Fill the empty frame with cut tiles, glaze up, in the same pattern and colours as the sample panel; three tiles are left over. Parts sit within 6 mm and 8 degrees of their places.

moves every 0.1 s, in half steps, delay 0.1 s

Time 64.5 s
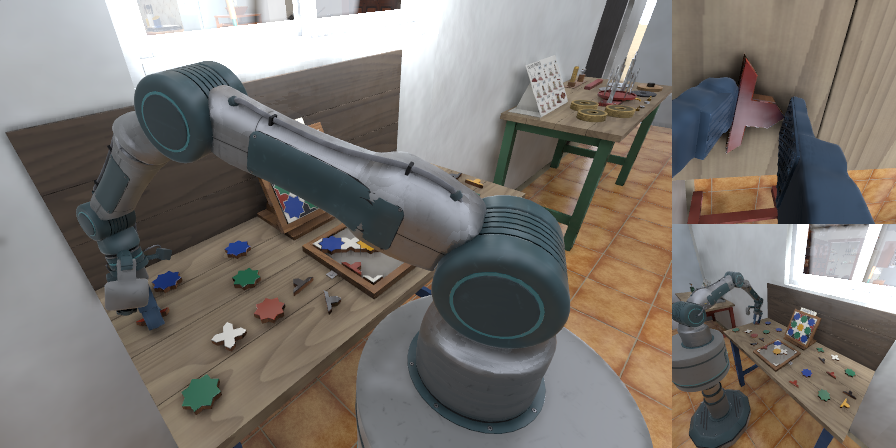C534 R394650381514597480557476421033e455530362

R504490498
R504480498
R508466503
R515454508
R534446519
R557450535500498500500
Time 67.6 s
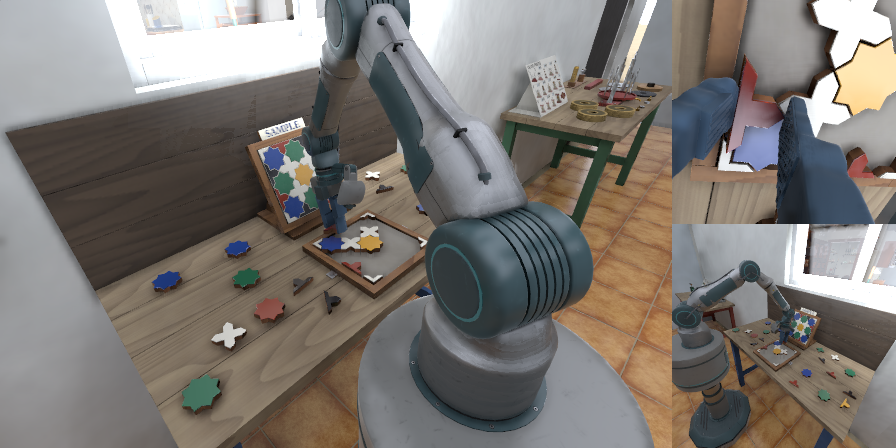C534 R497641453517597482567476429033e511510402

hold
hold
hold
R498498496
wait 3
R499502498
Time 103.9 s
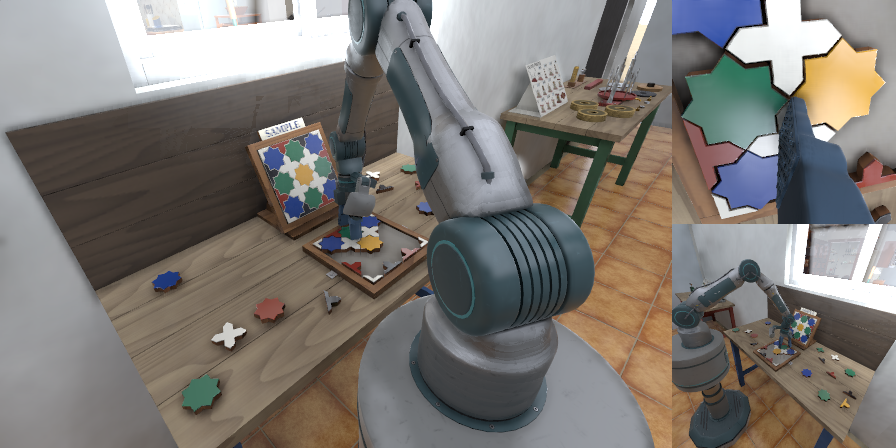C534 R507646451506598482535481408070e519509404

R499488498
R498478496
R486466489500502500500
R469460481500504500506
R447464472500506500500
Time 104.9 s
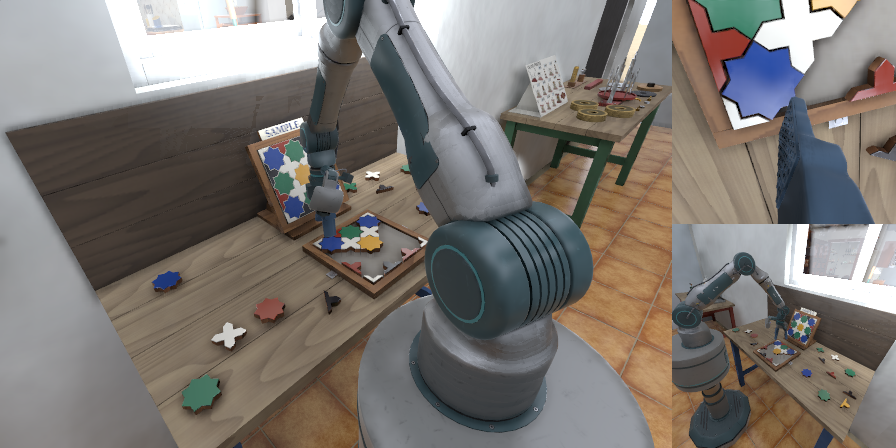C534 R484636440505598482525481405077e507502394

R402498456498514501500
R401498459499514503500
R399498459501514502500
R400498461501514502500
R400498461501512502500
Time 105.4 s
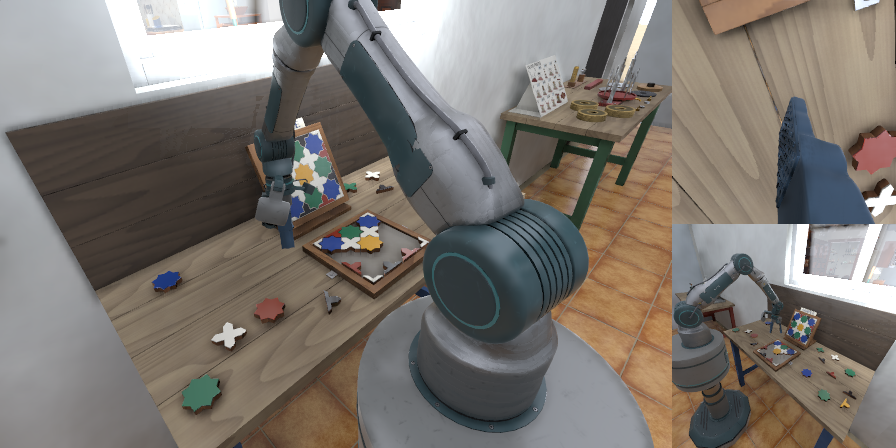C534 R457636429503598481512481403077e493504387

R399498464499512503500
R400498466499514503500
R400498468501514502500
R399496468501514502500
R397496469499514503500
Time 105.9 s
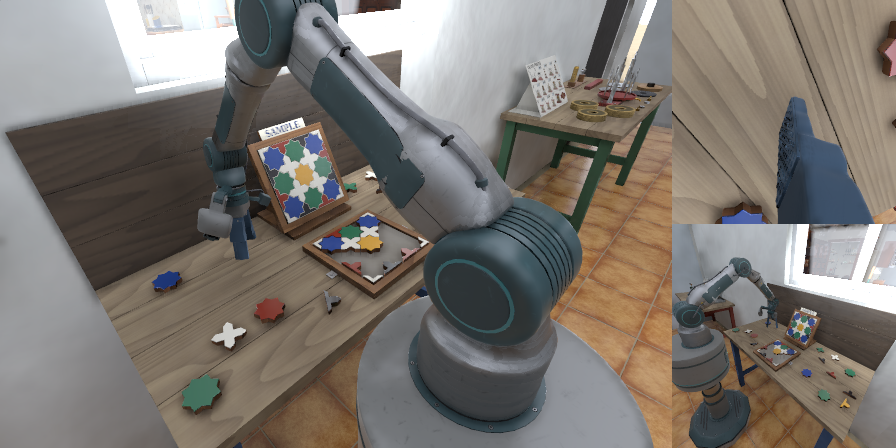C534 R430636420501598481500481402077e480510381

R399498473499514503500
R399498473501514502500
R397498474501514502500
R398500476501514502500
R408506479499512503500
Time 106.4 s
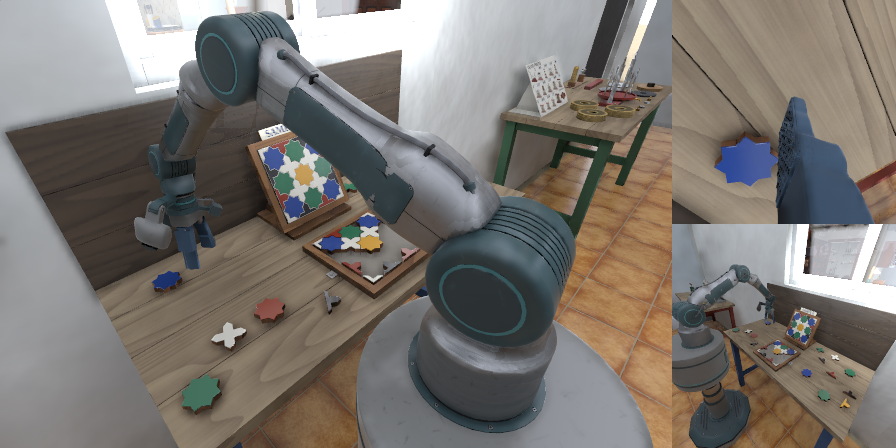C534 R402636412498598481488481403076e467523377

R421510482499510503500
R439514487501508502500
R455514490501506502500
R476512496
R490508498
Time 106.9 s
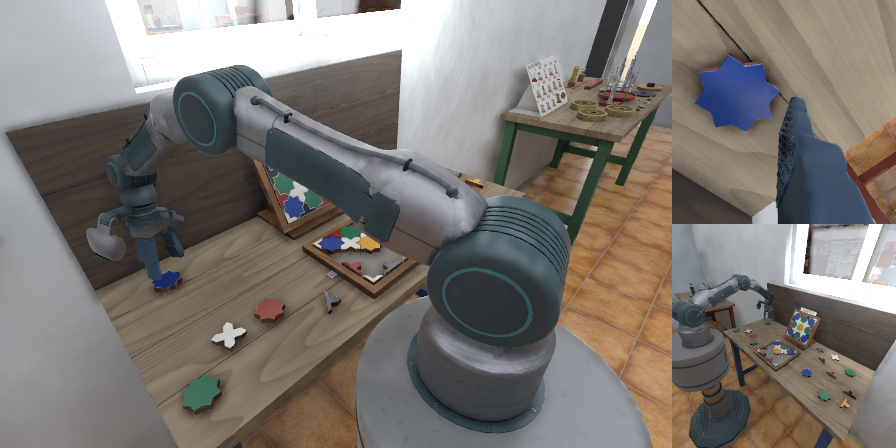C534 R384640409497598481480481404077e460536375

hold
R501498497
hold
hold
hold
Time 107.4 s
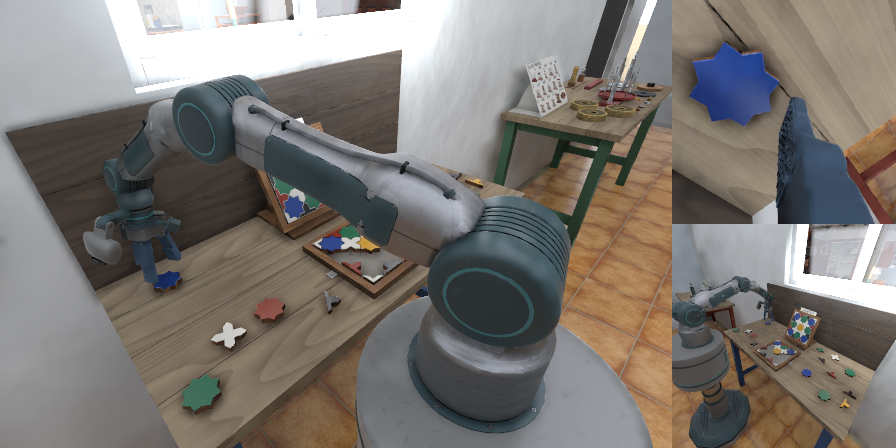C534 R384641409496598481480481404077e459537375

hold
R504496500
R506496499
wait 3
R502508499
R502520499500502500500
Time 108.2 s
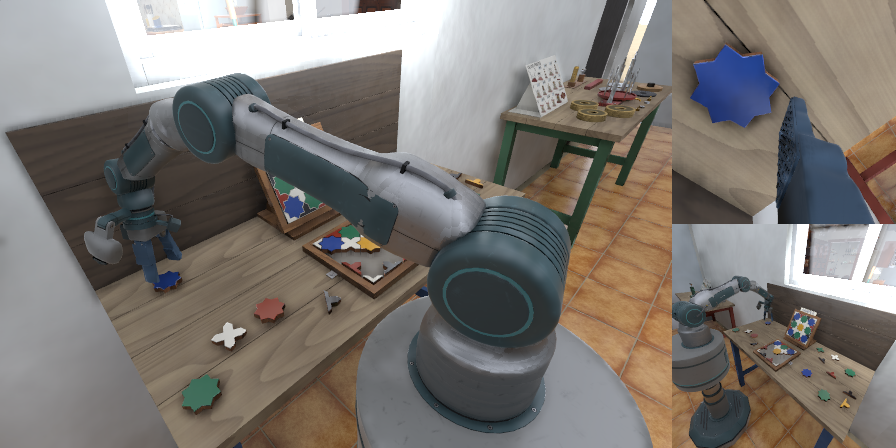C534 R384641409496598481480481404077e459537375

R502528499
R504528498
R504522498
R502512499
R502506499
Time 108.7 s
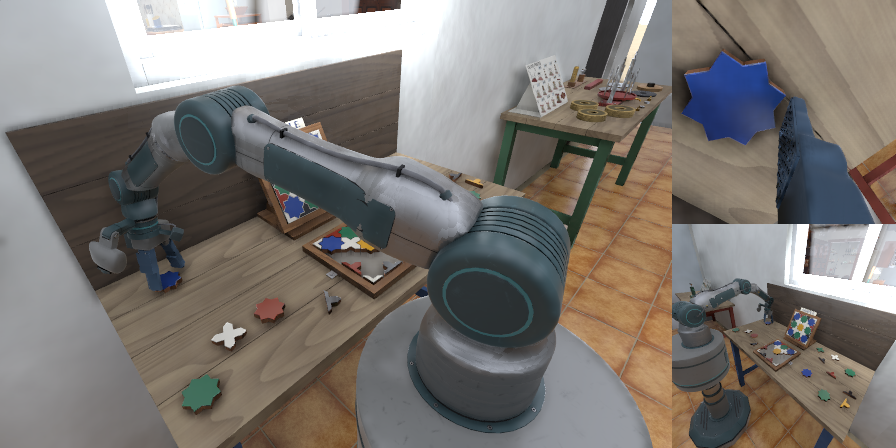C534 R384648409496598481479481404077e458541375

hold
hold
R504496498500500500478
hold
hold
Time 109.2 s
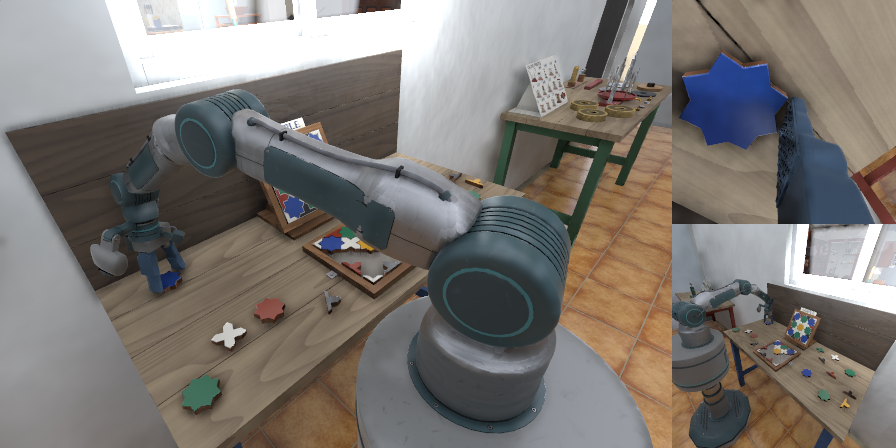C534 R384649409496598481479481404076e458542376

hold
hold
hold
R504494498
R504486498
R504474500
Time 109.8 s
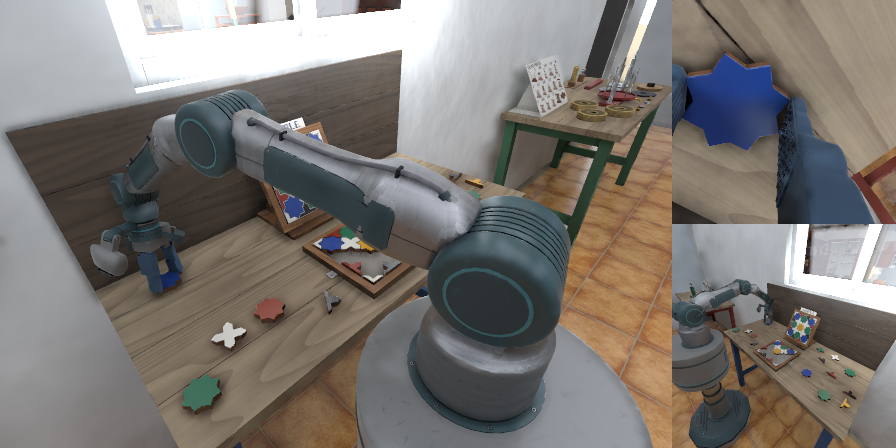C534 R384649409496598481479481404064e458541375

R513460498
R526450499
R548446499500502500500
R573454501500504500500
R596468501500504500500
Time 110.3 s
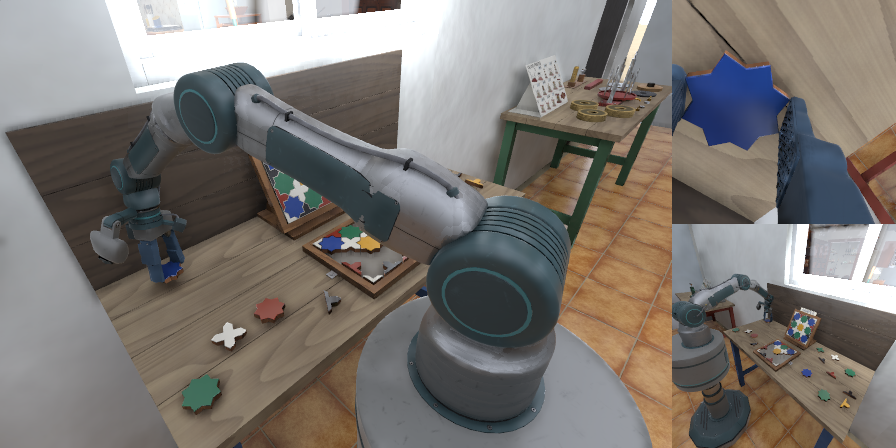C534 R391639409495598481479481404064e464525375

R606480500500504500500
R610488499499506498500
R611494500499506498500
R611496500499504498500
R611496500499504498500
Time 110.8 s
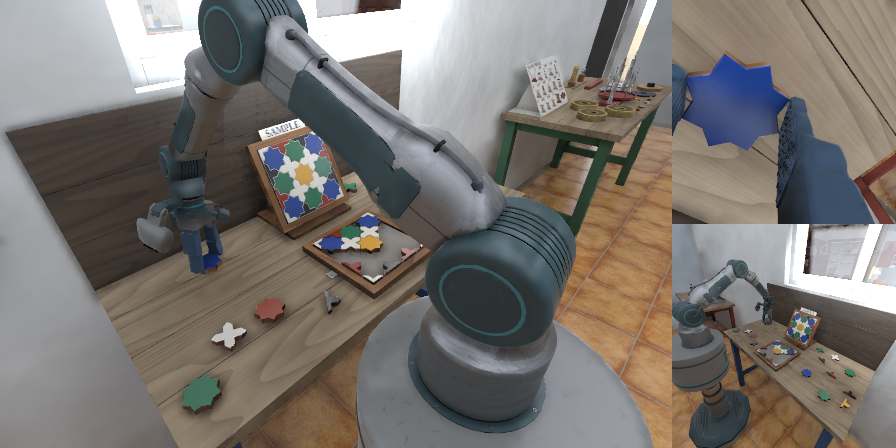C534 R418636409494598482474481405064e478507377

R611496500501504497500
R611498500501506497500
R611496500499506498500
R611496500499504498500
R613496500500504500500
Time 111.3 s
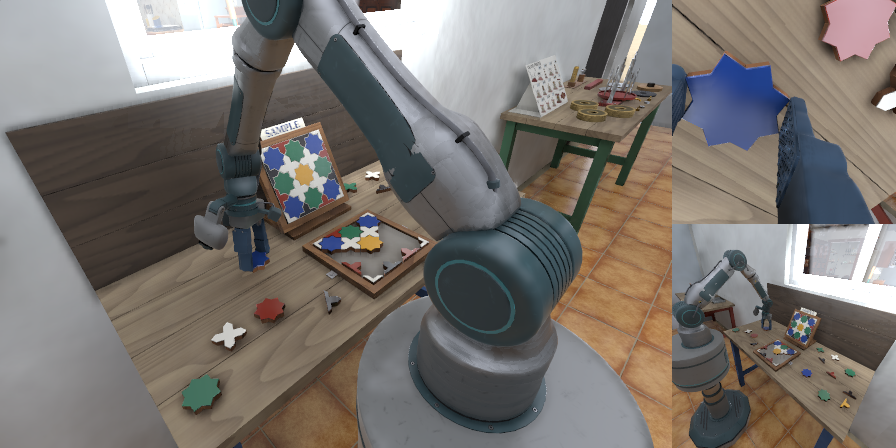C534 R447636410493598482470481407064e492496379

R610498499500506500500
R611496500501506497500
R611498500501504497500
R609498501499504498500
R611498500499506498500
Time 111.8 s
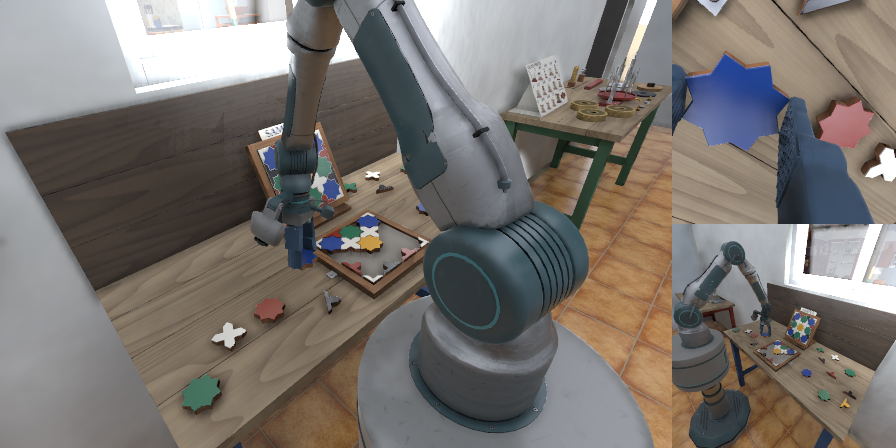C534 R476636411492598482466481408064e507490382

R611498500
R608500500501504497500
R598504500501504497500
R587510501499504498500
R567516501499504498500
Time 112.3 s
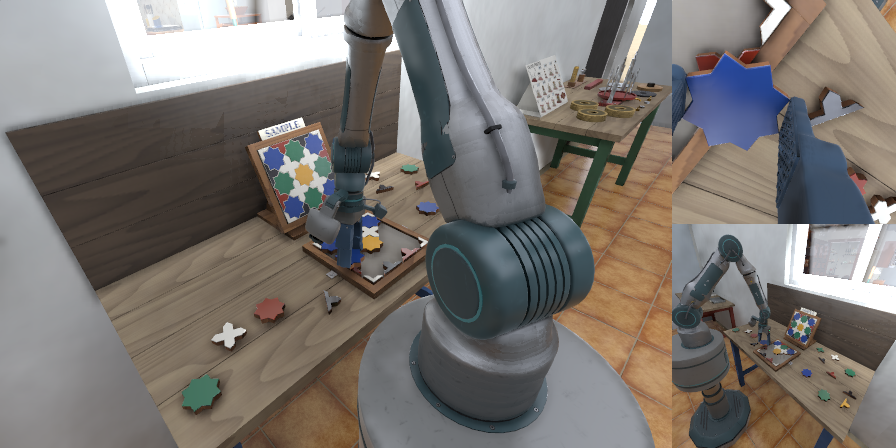C534 R503637411492598482461481410064e522487385

R549518501
R529514500
R513508498502500499500
R504504498
hold
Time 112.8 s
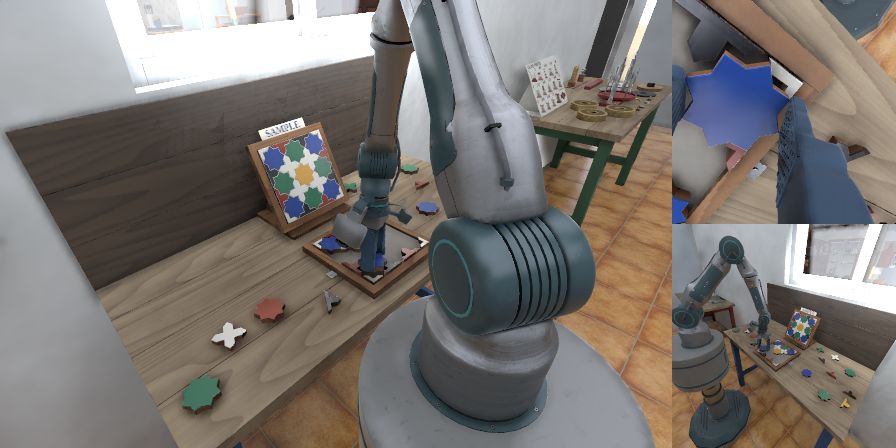C534 R512640412492598483460481410064e526489388

hold
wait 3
R496498497
hold
hold
hold
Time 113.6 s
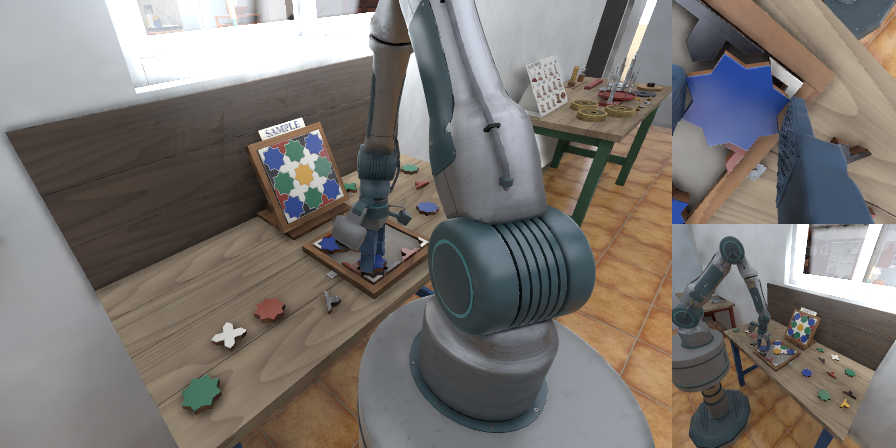C534 R512641411492598483460481410064e526489388

R501502497
R503508496
R503512496
R501510497
R500508500
R500506500
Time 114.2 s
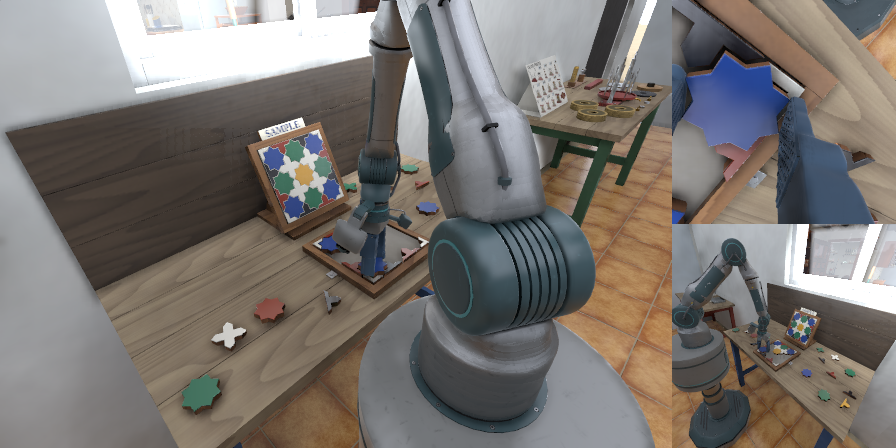C534 R512644411492598482460481410064e525491391

R499504498
R498502496
hold
R501498497500500500510
R501498497500500500507
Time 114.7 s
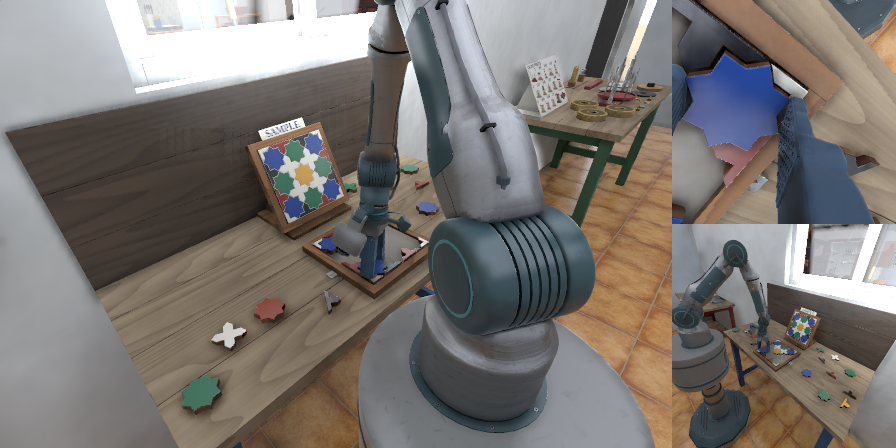C534 R512645411492598483460481410064e525492391

hold
R499498498
R499496498
R499488498
R498478496
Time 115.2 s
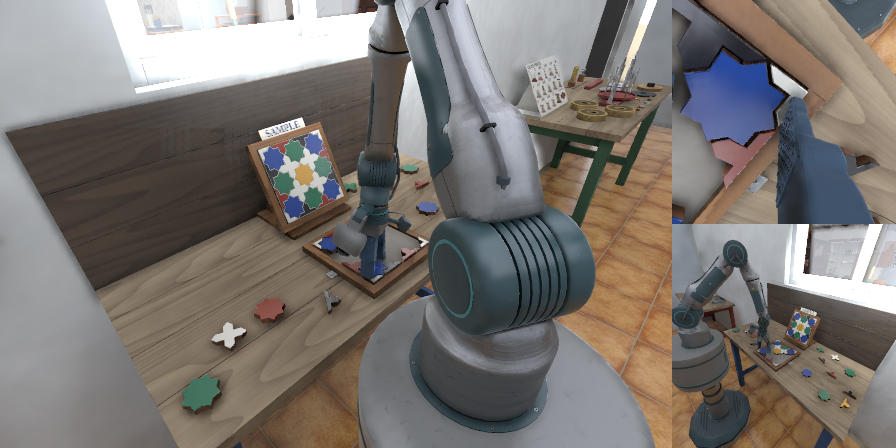C534 R512645411492598483460481410071e525491391

R483468488
R466462479500502500491
R442468466
R424478456
R410488450500500500500
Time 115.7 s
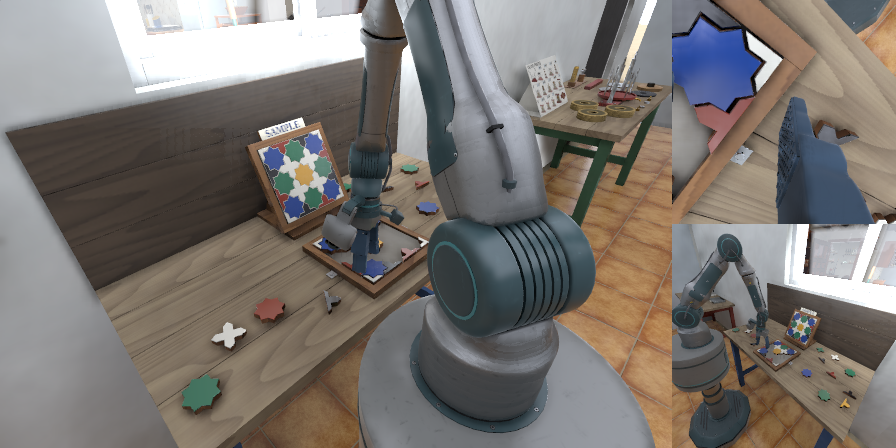C534 R503637406492598483459481411064e519486382

R403494444
R400496443501502502500
R400498443
R400498443499502503500
R400498443
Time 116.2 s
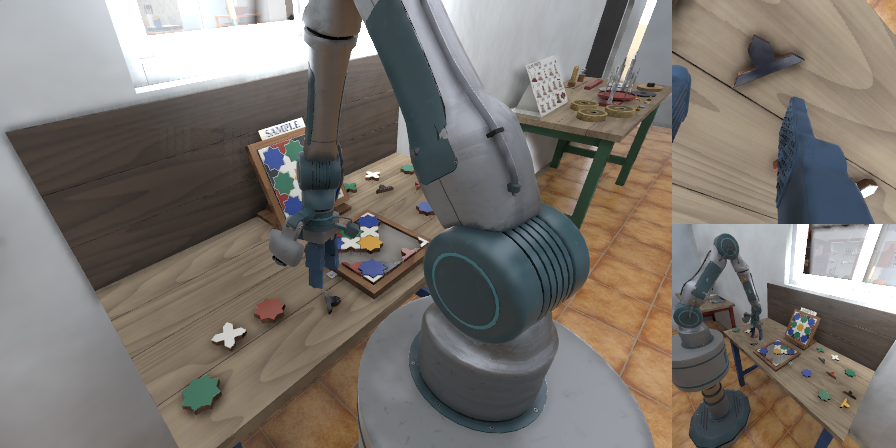C534 R478636392493598484458482411062e503485372

R400498443499502503500
R400498443
R400498443499502503500
R403500444
R410504450499502503500
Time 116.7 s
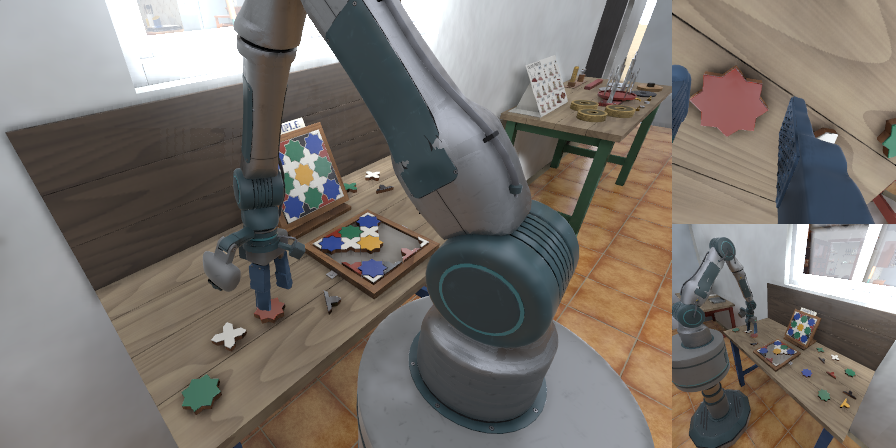C534 R451636377493598484457482412062e488488361

R421510455
R439514465
R457516474
R473512486
R488508493
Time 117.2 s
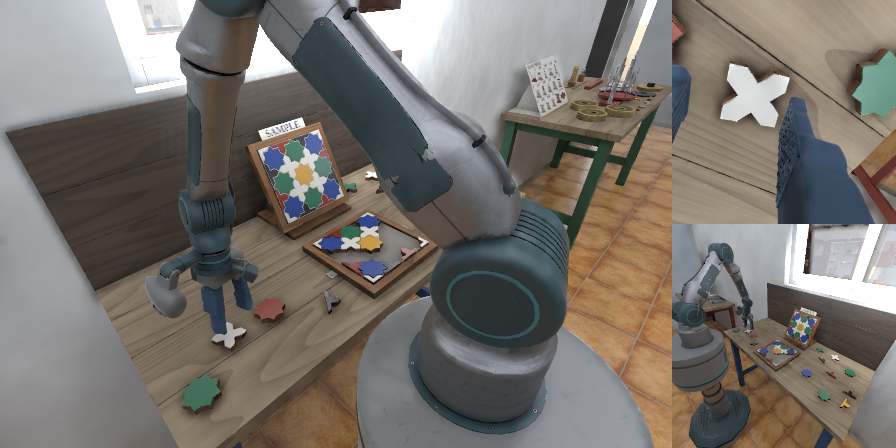C534 R434640367492598484456482412062e478493357

R496504497
hold
hold
hold
hold
hold
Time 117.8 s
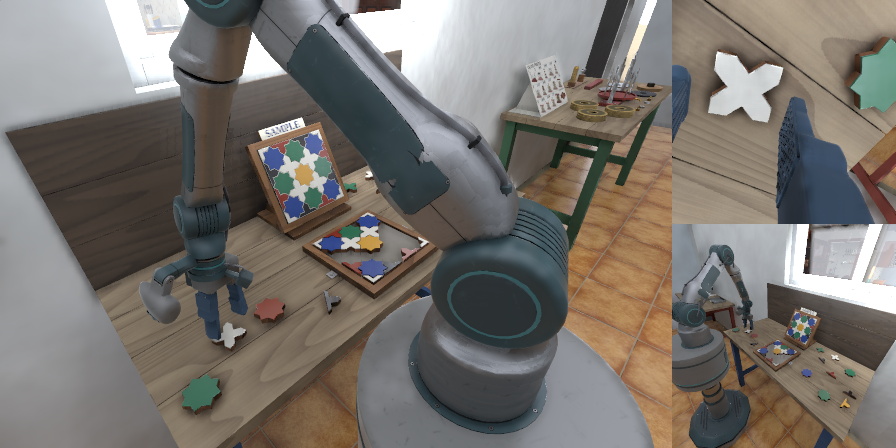C534 R433641367491598483456481412062e478494357

R504496500
hold
R504496500
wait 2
R504512498
R503524496502500499500
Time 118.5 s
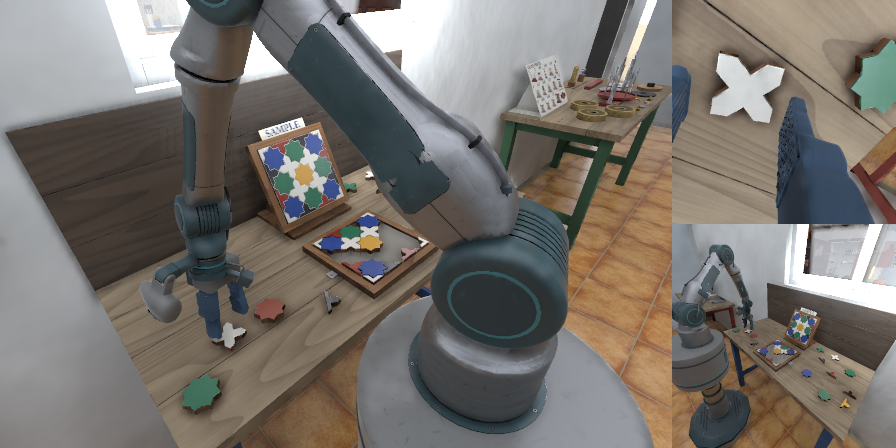C534 R433641367491598483456481412062e478494357

R501532497
R502530499
R503522501
R503512501
R502506499
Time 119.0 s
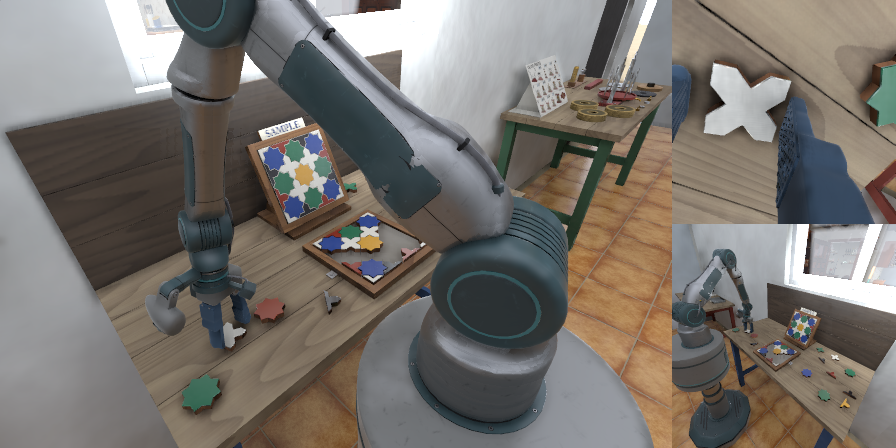C534 R433649367492598484456482412062e473499359

hold
hold
R504496498500500500477
hold
R502498499
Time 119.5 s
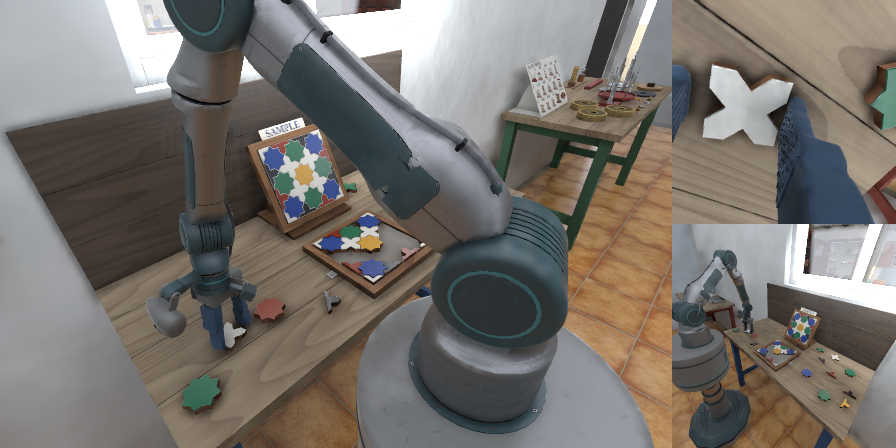C534 R434650367492598484456482412054e473499359

hold
hold
hold
R502496499
R502488499
R504476500
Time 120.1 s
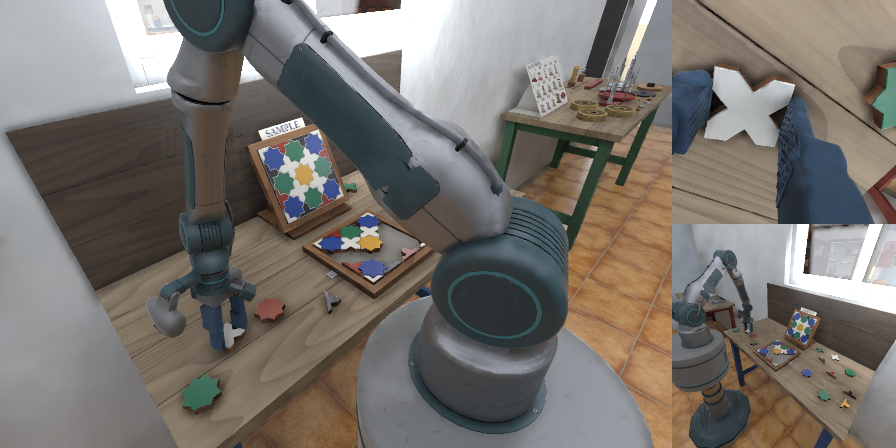C534 R433649367492598484456482412049e473499359

R512458506500504500500
R522446514500508500500
R541448531500516500500
R561458549500524500500
R577470563500532500500
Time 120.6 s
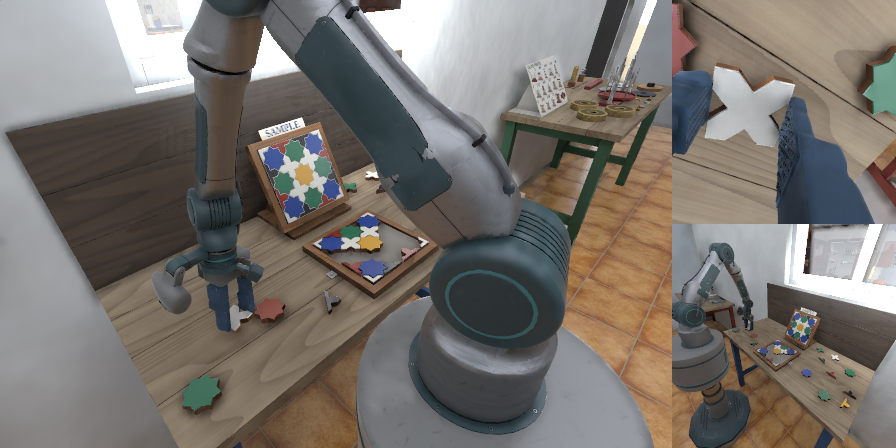C534 R441638373490598485447482418049e484490360

R584482571500536500500
R590494573499538498500
R591498574501536497500
R591498574502536499500
R591498574502538499500
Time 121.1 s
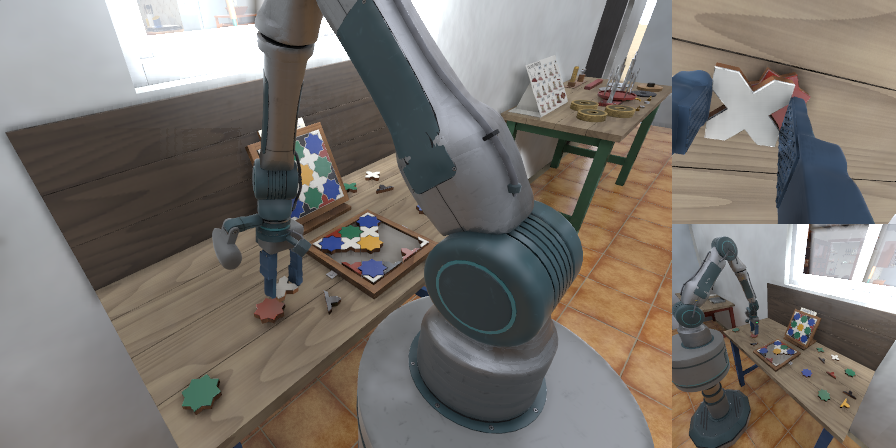C534 R463636393485598488423481440049e500486371

R592500573501538497500
R591500574501538497500
R591500574501538497500
R591500574502538499500
R591500574502538499500
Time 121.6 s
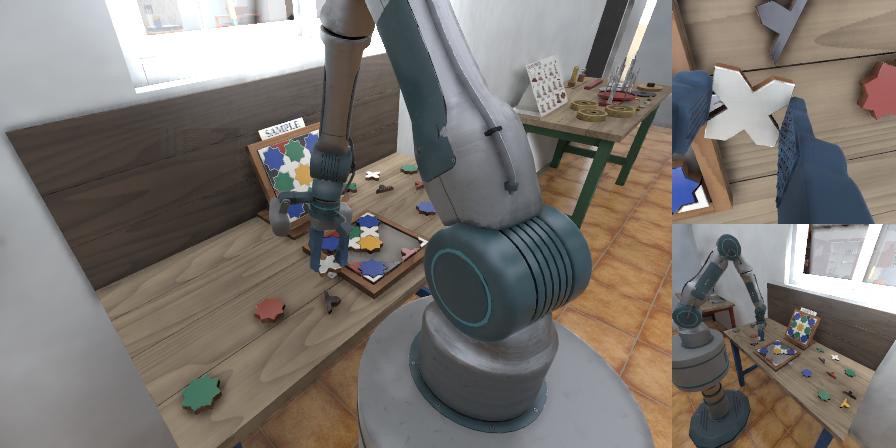C534 R487636413482598493407481470049e515486381

R589500575503538496500
R582506570503534496500
R572512559501530497500
R555516545502524499500
R540518532502518499500
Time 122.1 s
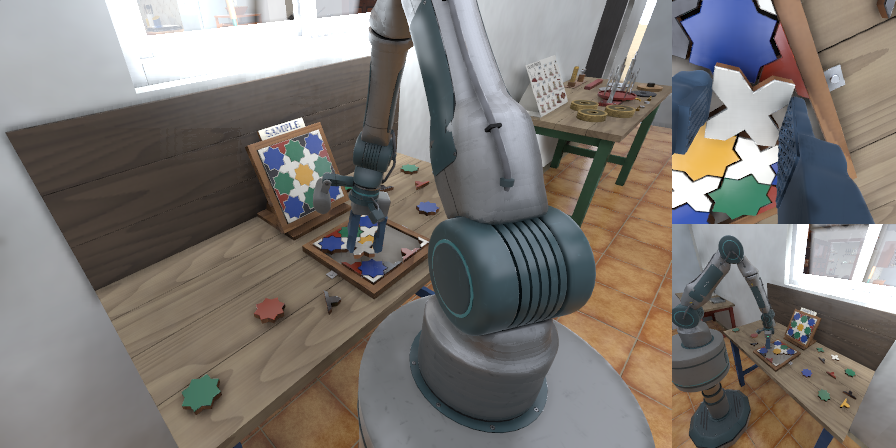C534 R507638430481598499402481498049e528489389

R522514518501510497500
R511510508
R504504503502502499500
hold
hold
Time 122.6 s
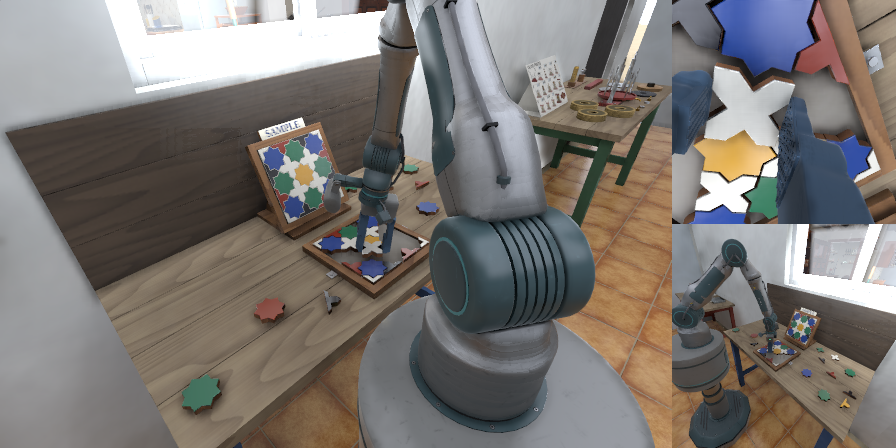C534 R510641433482598501402482503049e529492392

hold
hold
R498498496
hold
R498498496
R498498496
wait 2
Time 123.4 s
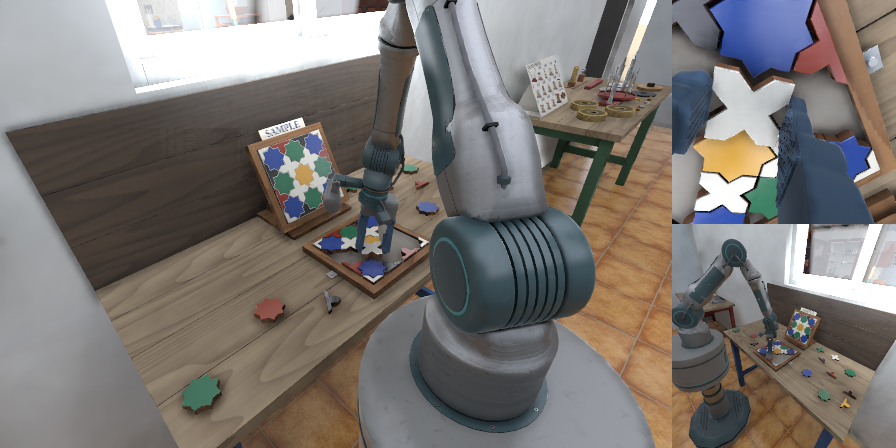C534 R510641433482598501402482503049e529492392

R499502498
R498506496
R498512496500502500500
R501516497
R501516497
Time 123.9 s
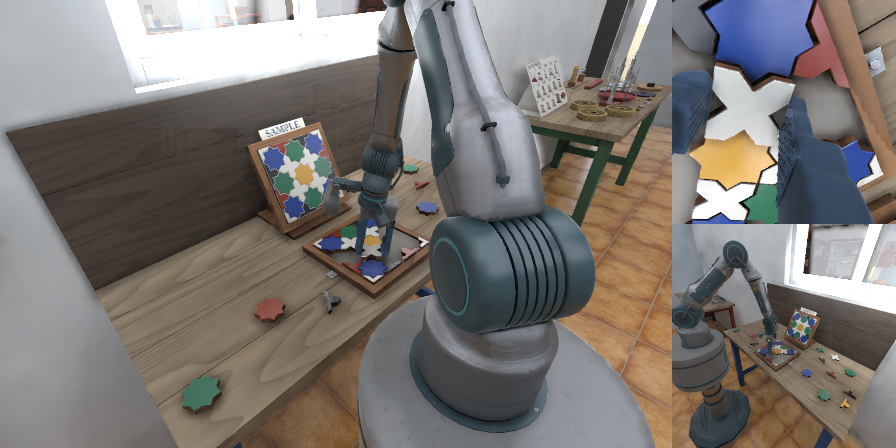C534 R509644432482598500402482504049e529494394

R499512498
R499508498
R499504498
hold
R498500496500500500510
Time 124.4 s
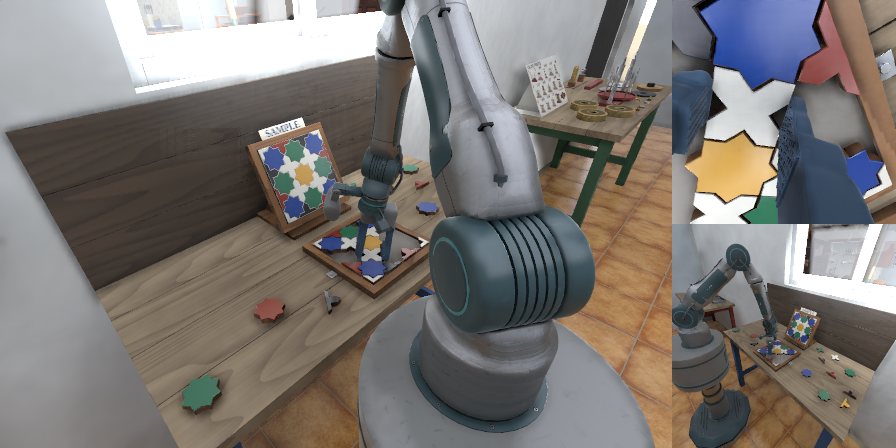C534 R509646432482598501402482504049e528495395

R498498496500500500506
R499498498
hold
R499496498
R501488497
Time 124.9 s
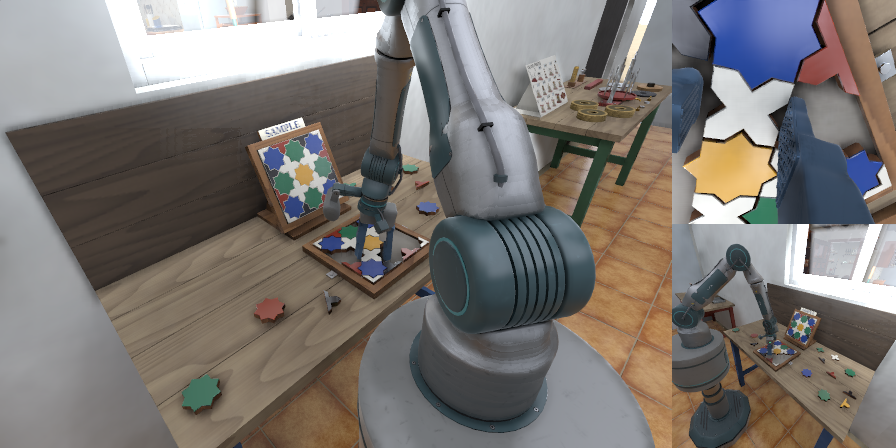C534 R509646432482598501402482504055e528495395

R499476494500498500500
R490464485500494500500
R477458471500490500522
R459462451500484500500
R445470431500478500500
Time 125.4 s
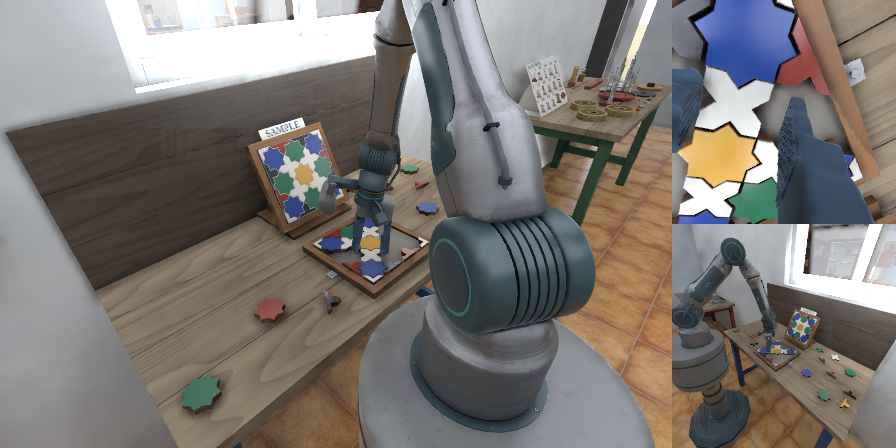C534 R505638427482598499402482497057e526489388

R434482416500472500500
R428492410500468500500
R426496409498468501500
R426498409498468501500
R426498409499468503500
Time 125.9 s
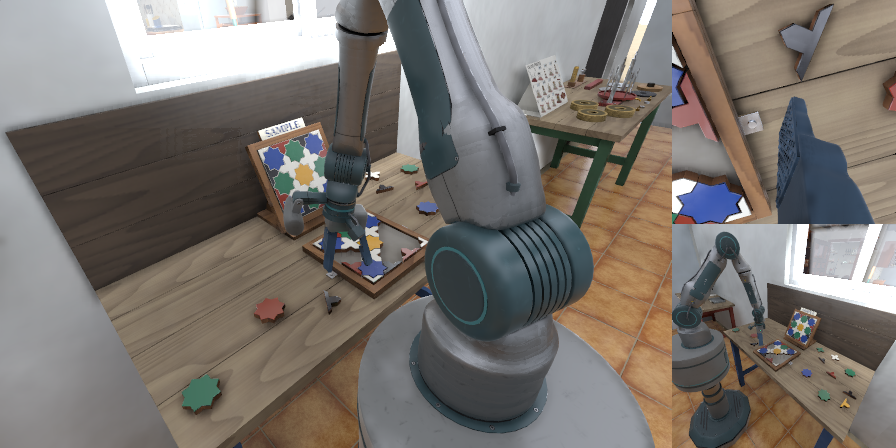C534 R486636404483598495406483470077e513484377

R426498409499468503500
R428498408499468503500
R426498409498468501500
R426498409498468501500
R426496409497468504500
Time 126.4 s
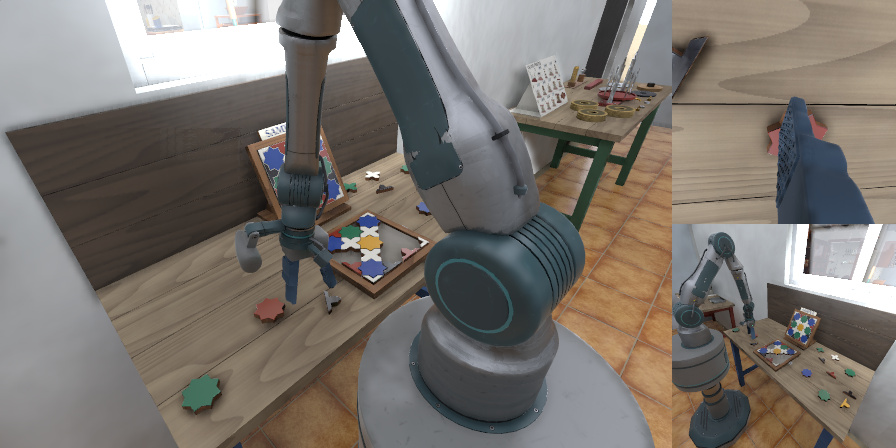C534 R467636380486598490419483444077e498483365

R426496409497468504500
R427496411498468501500
R427498411498468501500
R427498411498468501500
R427498411497470504500
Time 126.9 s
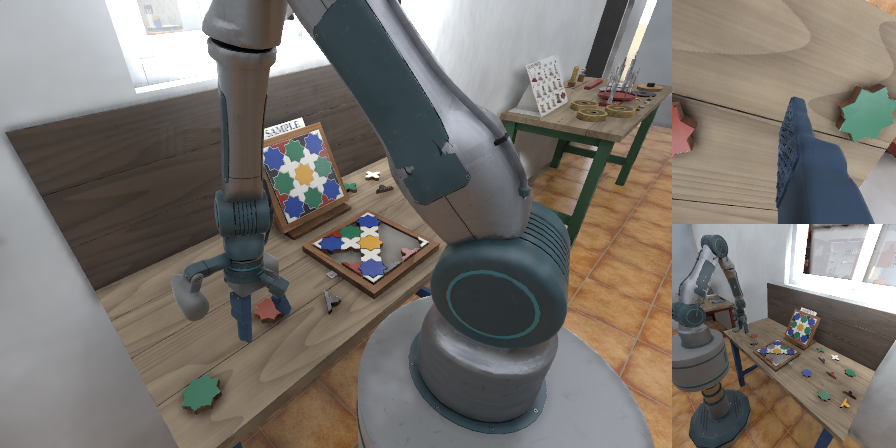C534 R447637356489598486438483423077e486484350

R427498411497470504500
R433502419498472501500
R442508428498474501500
R455514446496480502500
R469516462496486502500
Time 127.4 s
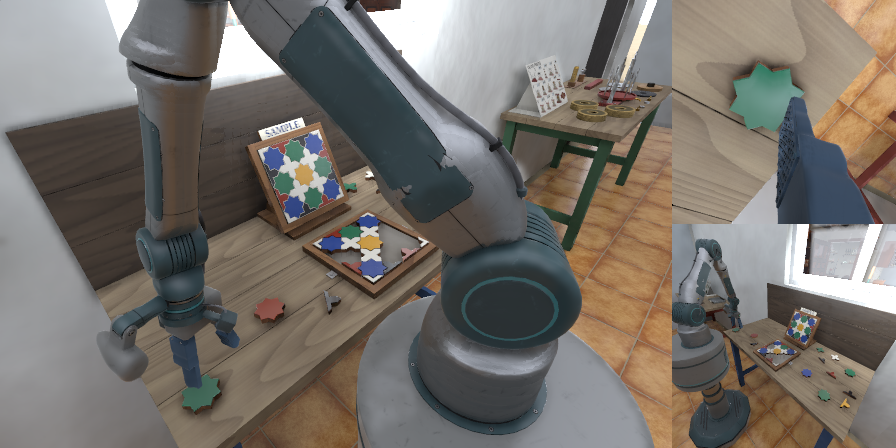C534 R431639336493598483459482411077e475489338

R481514478499492503500
R490510487
hold
hold
hold
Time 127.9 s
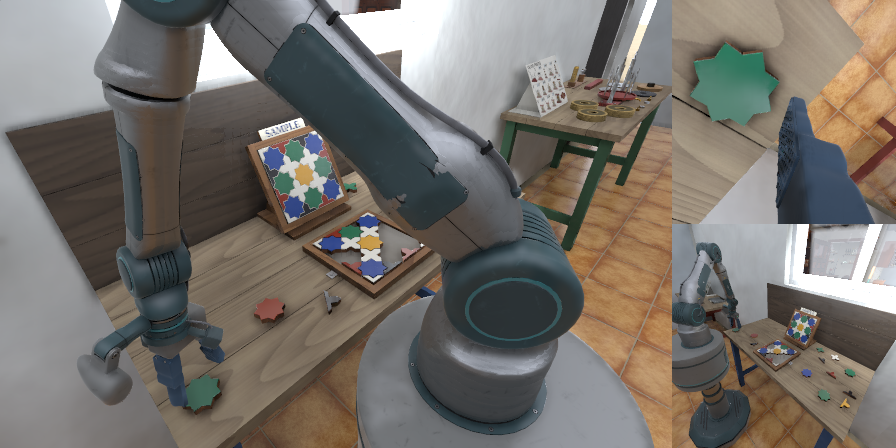C534 R428641333493598482462481409077e472492337

hold
hold
R504498500
hold
hold
R504496498
